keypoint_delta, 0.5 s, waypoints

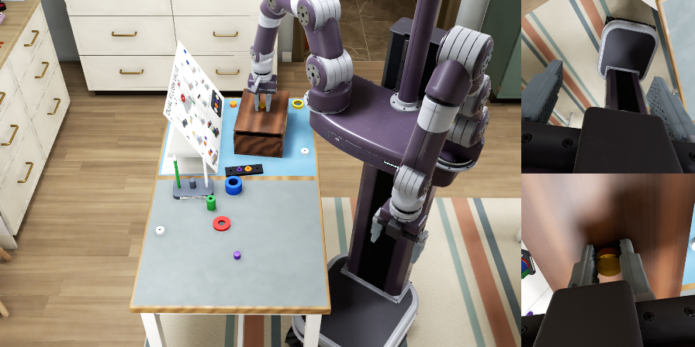R 1 1242 1587, 1 100 0, 99 -1 -13, 27. L 314 1072 835, 0 100 0, -80 0 60, 94. Base. Camera 2190, 0 70 71, 100 0 0

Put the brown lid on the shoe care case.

R496507503531500490480499496 L501500501498500498498500499 B500500500
